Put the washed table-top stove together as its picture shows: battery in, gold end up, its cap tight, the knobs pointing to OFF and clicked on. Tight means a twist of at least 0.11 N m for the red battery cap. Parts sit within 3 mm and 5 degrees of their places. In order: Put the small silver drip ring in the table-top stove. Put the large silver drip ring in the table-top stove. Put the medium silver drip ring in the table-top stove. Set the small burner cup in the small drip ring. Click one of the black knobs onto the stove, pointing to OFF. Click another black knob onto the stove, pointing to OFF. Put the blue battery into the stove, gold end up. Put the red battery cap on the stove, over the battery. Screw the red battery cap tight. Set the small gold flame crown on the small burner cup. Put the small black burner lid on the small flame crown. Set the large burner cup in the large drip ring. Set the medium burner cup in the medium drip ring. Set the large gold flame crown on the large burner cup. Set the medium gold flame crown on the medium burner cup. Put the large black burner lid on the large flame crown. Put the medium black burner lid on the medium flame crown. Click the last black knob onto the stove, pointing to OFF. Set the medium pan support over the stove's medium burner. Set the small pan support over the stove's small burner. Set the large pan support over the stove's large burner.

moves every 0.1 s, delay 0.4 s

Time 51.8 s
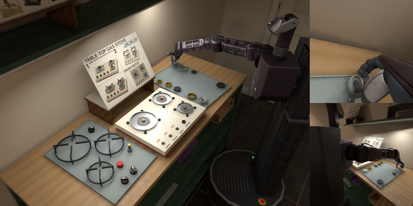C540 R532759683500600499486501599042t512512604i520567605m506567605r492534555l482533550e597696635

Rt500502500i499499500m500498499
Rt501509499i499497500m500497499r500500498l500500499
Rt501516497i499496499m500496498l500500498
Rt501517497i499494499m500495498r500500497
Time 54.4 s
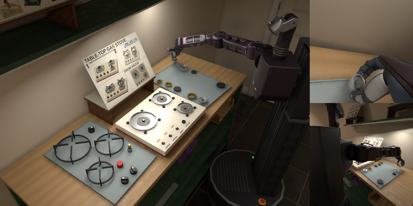C540 R532751683500600500486500599031t512517605i520561605m505560605r491536547l482535543e599689638

B523545463
B520539468
B514528477
B506513489
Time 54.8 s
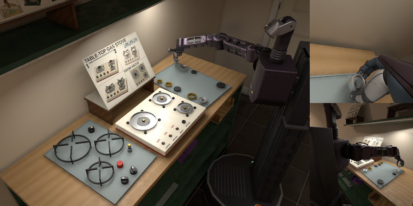C540 R535750679500600500493500600031t512517605i520561605m505560605r491536547l482535543e598689630

B503508493
B505518486
B510534475
B513545467
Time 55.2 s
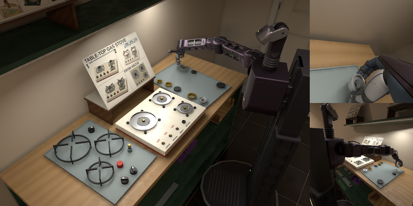C540 R538751675500600500503500600031t512517605i520561605m505560605r491536547l482535543e597690620

B515550463
B515550463
B514544467
B510531476
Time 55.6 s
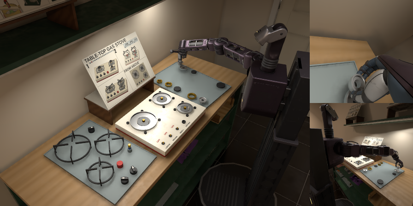C540 R543751674500600499508501600031t512517605i520561605m505560605r491536547l482535543e597689614

B505516487
B501509493
B501516488
B503531478
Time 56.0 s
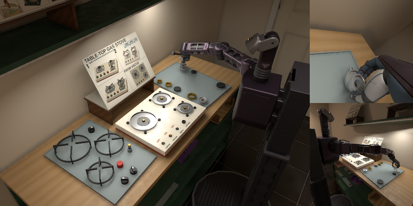C540 R547750664500600500518500598031t512517605i520561605m505560605r491536547l482535543e596690600

B505544469
B506552464
B506552464
B506547467
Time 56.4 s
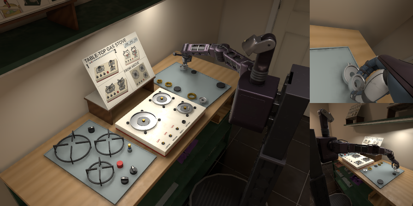C540 R551752662500600499522501597031t512517605i520561605m505560605r491536547l482535543e596690595

B504536474
B502522484
B501510492
B499512490
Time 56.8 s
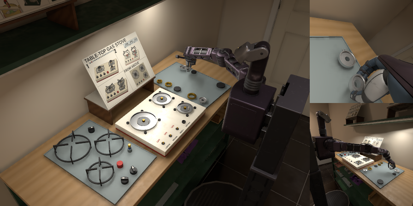C540 R556750649500600500532500595031t512517605i520561605m505560605r491536547l482535543e596689580

B498526481
B497541471
B497551465
B497554463
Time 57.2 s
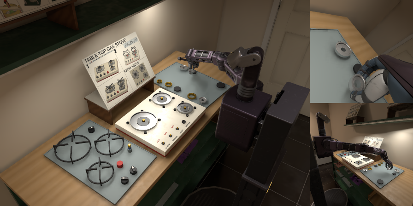C540 R560750643500600500537500593031t512517605i520561605m505560605r491536547l482535543e595690571

B498550465
B498542470
B498528480
B499513490
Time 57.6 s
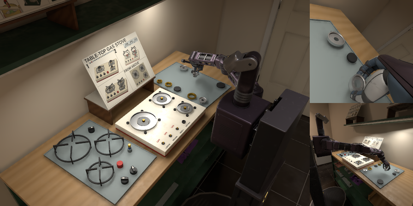C540 R566750632500600500545500589031t512517605i520561605m505560605r491536547l482535543e596689558

B498509492
B495519484
B491535473
B489546465
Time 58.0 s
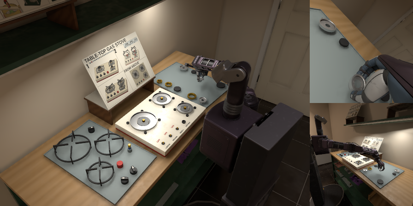C540 R572750619500600500553500585031t512517605i520561605m505560605r491536547l482535543e594690542

B488551462
B488551462
B489543467
B492531476
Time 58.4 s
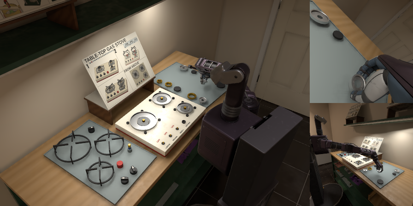C540 R578752613500600499557501582031t512517605i520561605m505560605r491536547l482535543e596689534

B496515488
Rt500516496m501493498
hold
hold
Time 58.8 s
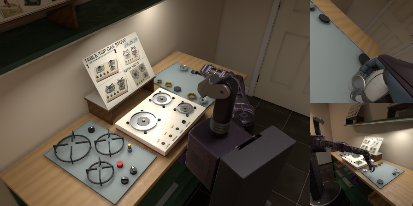C540 R585750592500600500566500575031t512517605i520561605m505560605r491536547l482535543e595690513

hold
hold
hold
hold
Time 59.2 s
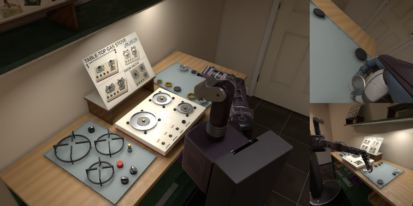C540 R587751590500600499567501574031t511517604i520561605m505560606r491536547l482535543e595690509

R498498497500497500500
R495496495500492500500t503515496
R492495491500485500500
R490494488500478500500
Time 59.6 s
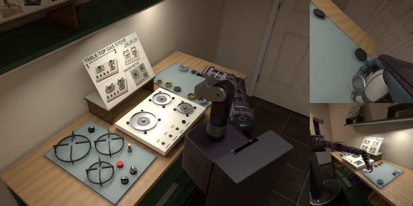C540 R587751589500600500567500574031t510517604i520561605m506561606r491536547l482535543e595689509

R487493485501473500500
R485493484500471501500
R485493484500470501500
R484493484500469500500
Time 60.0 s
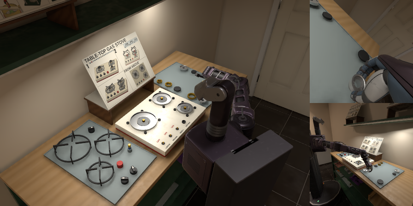C540 R585750588500600499558500582031t511517604i520561605m506561606r491536547l482535543e600688508

R484493484500468500500e518495492
R485494484500469501500e515496492
R484494484500469501500e512497494
R485494484500469500500
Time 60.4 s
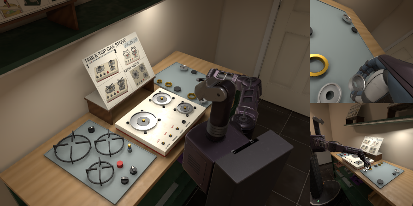C540 R579747582500600500519500598031t512517604i520561605m506561606r491536547l482535543e613686504

R484493484500469500500
R484493484500469500500
R484494484500469501500
R485494484499469501500
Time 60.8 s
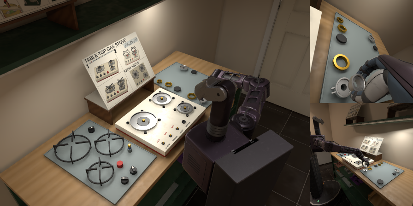C540 R573745575500600500472500596031t512517604i520561605m506561606r491536547l482535543e619684501

R485494485499469500500
R484494484500469500500
R484494484500469500500
R485494484500469500500
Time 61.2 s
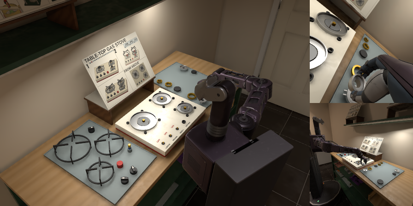C540 R566743568500600501431500572031t512517604i520561605m506561606r491536547l482535543e621684500

R484494484500469500500
R484494485500469500500e480499510
R484494484500469500500
R485495484500469500500
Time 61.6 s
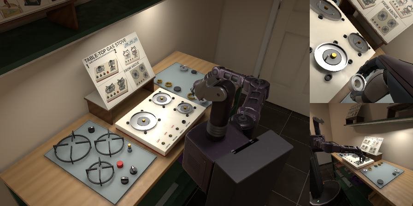C540 R559740562500600500406500533031t512517604i520561605m506561606r491536547l482535543e618686501

R485497484500469499500
R484499484500470499500e471496511
R485502485499472500500e471485509
R487504487499476500500
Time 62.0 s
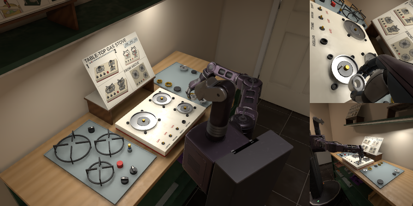C540 R553738555500600501401500487031t512517604i520561605m506561606r491536547l482535543e610686505

R492506491500483500500
R496507494501489500500e483488502
R498505497
R499501498
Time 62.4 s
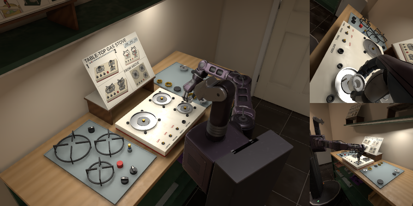C540 R546738548500600500417500444031t512517604i520561605m506561606r491536547l482535543e599684509

hold
hold
hold
R498500500
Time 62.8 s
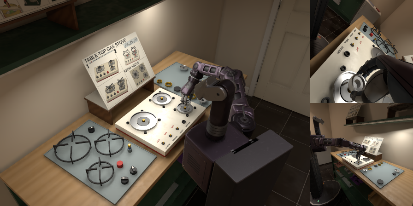C540 R544741546499600500429500430031t512517604i520561605m506561606r491536547l482535543e591679510

R496501501500501500500
R495502501t503515497m499492498
R495502500500502500500
R496502500
R497503500
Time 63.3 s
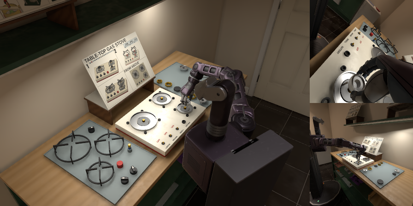C540 R543741546500600500428500430031t512517604i520561605m506561606r491536547l482535543e591680510

R499504499
R500505498t500516497m500494498
R500505499
R500505499
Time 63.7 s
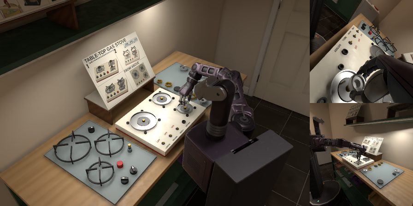C540 R542742547500600500427500432031t514517604i520561605m505560606r491536547l482535543e589681511

R499504499
R500504498
R500505498
R500505499
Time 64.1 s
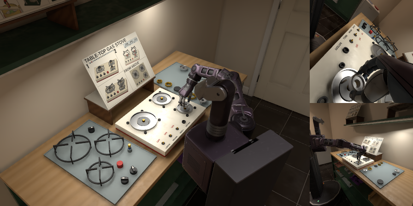C540 R541745547500600500427500432031t513517604i520561605m505560606r491536547l482535543e588683511

R500505499
R500505499
R500504498t500516497m500493498
hold
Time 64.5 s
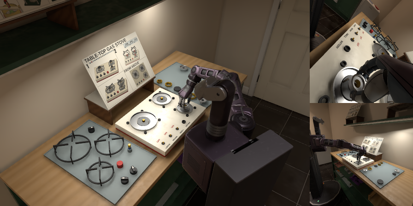C540 R541747547500600500427500432031t513517604i520561605m505560606r491536547l482535543e588684511

R500499499
hold
hold
hold
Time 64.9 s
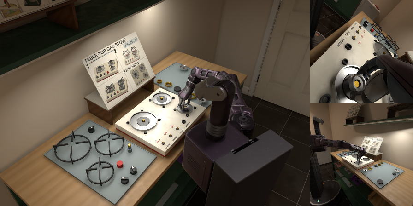C540 R541749547499600500427500432031t512517604i520561605m505560605r491536547l482535543e587685511

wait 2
R500492499
R500483499500502500500
R500474498500509500500
R499471498500516500500
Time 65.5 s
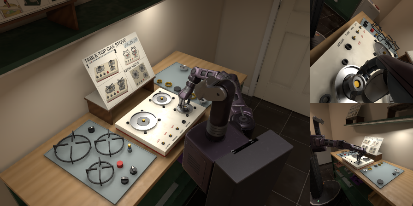C540 R541749547500600500427500432031t512517605i520560605m505560605r491536547l482535543e587685511

R500479498500523500500
R500490498500529500500
R500496499500531500500
R499498499500530500500
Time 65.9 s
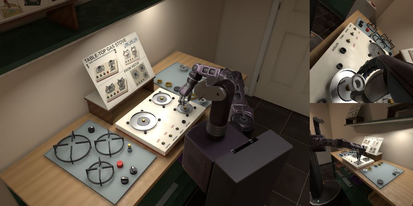C540 R541741547500600500421500439031t512517605i520560605m505560606r491536547l482535543e591681510

R499499498500531500500e524496491
R500499498500531500500
R500498498500531501500e519494491
R499498498500530501500e513496494
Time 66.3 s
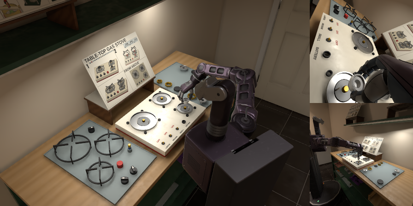C540 R541737547501600500402501478031t512517605i520560605m505560606r491536547l482535543e604676507

R499499499500530500500e510498495
R500499499500531500500e509503496
R500500499500532500500
R500500499500531500500
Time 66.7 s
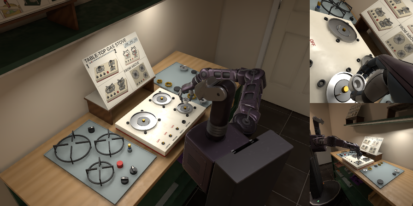C540 R542737547500600500403500524031t512517605i520560605m505560606r491536547l482535543e613674504

R499499499501531500500
R499498500501532500500
R499499500500532500500
R499499499500532500500
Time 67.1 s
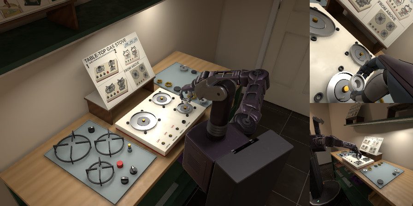C540 R542737547500600500424500565031t512517605i520560605m505560606r491536547l482535543e616673502

R499499499500531500500
R500500499500531500500
R500500499500531500500e475495508
R499500499500531500500e472488507
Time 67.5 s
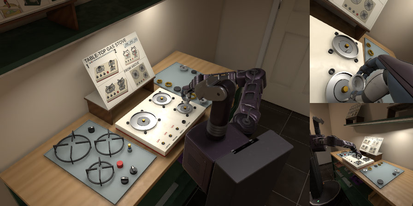C540 R542737547500600500463500593031t512517605i520560605m505560606r491536547l482535543e613673504

R499499499500531500500e467483506
R499499498500530499500e465480504
R499499498500530499500e462480502
R500499499500531500500e463480499
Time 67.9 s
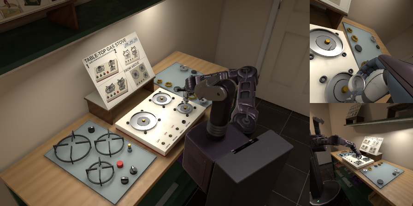C540 R542737547500600500509500600031t512517605i520560605m505560606r491536547l482535543e604672507

R500499499500531500500e464485498
R500500499500530500500e464490498
R500503499500529499500e467494497
R500505499500525499500e471499497
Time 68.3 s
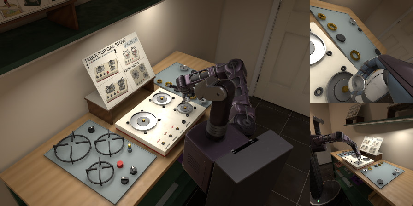C540 R541737547500600500553500585031t512517605i520560605m505560606r491536547l482535543e589664508

R499507499500518500500e479502498
R499507498500511500500e488505500
R500504498500506500500e494503500
R500501499e498501500
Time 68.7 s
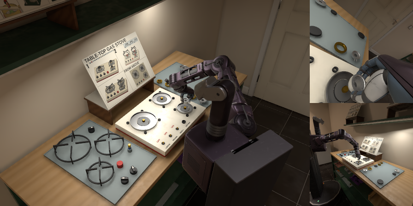C540 R542738547500600500584500553031t512517605i520560605m505560606r491536547l482535543e574659507

hold
hold
hold
R500501498500499500500
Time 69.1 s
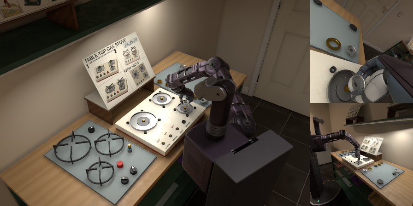C540 R541741547500600500592500540031t512517605i520560605m505560606r491536547l482535543e568660507

R500503498500498500500
R500505499
R500505499
R500505499
R500504499
R500504499
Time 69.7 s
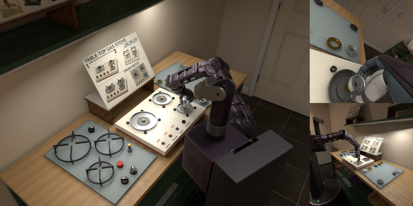C540 R541742547500600500591500541031t512517605i520560605m505560606r491536547l482535543e568661507

R499505499
R499505498t502516496i499493499
R500505498
R500504499
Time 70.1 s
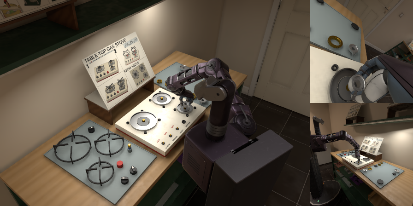C540 R542744547500600500591500542031t512517605i520560605m505560606r491536547l482535543e568662507

R500504499
R500505499
R500505499
R500503498
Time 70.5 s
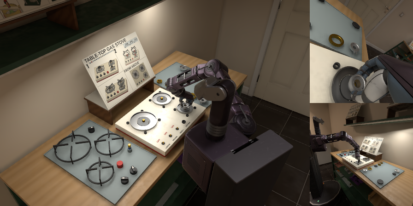C540 R542747547500600500591500542031t512517604i520561605m505560606r491536547l482535543e567664508

hold
R500499499
hold
hold
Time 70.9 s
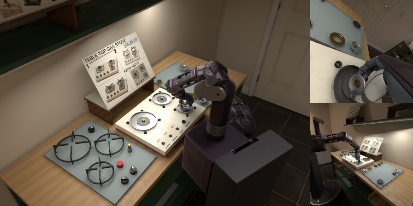C540 R542749547500600500591500542031t512517604i520561606m505560606r491536547l482535543e567666508

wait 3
Rt500511498i499494499m500495499
Rt500503500i500498500m500499500
Rt500499500i500501500m500501500
Rt500497500i500504500m500503500
Rt500495500i500506500m500507500
Rt500494500i500507500m500508500r500498502l500499503
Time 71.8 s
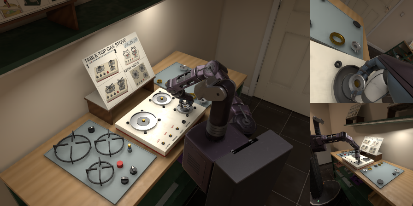C540 R542749547500600500591500542031t512517604i520561606m505560606r491536547l482535543e567665508

Rt500496500i500504500m500505500r500499505
Rr500499504l500499505
R500497499
R499489498r500500502l501499503
